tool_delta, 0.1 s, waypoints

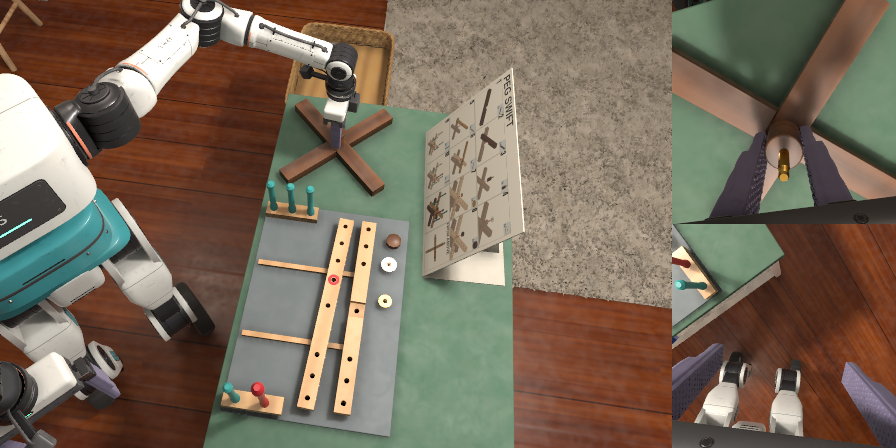R -371 844 124, 0 100 0, -78 0 -63, 128. L 31 1119 855, 0 100 0, 25 0 97, 35. Base. Camera 1172, 2 88 47, 100 -2 0

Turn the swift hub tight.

R501500500 L500500501500500577496 B499500500
